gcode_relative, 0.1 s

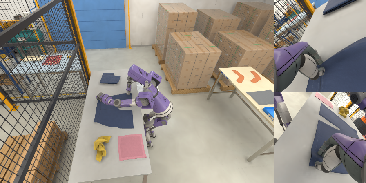R 396 -174 815, 1 1 -100, -15 99 0, 23, tips 16 33 123, 20 70 125, 4 71 124, -12 67 122. L 725 99 813, 0 0 -100, -80 59 0, 9, tips 17 -40 121, 21 -63 124, 4 -65 124, -12 -64 122. Base. Camera -188 1253 2262, 23 -70 -68, -95 -32 1

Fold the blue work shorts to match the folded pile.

T1 G91 G1 X0.2 Y0.0 Z-0.3 A0.0 B0.0 C0.0 S21.1
T1 M100 (thumb) 0.0 3.2 -1.0
T1 M100 (index) -0.1 -2.4 -1.1
T1 M100 (middle) 0.0 -1.6 -0.3
T2 G91 G1 X0.0 Y0.0 Z0.0 A0.0 B0.0 C0.0 S18.8
T2 M100 (thumb) 0.2 1.5 1.3
T2 M100 (ring) 0.0 -1.7 0.0
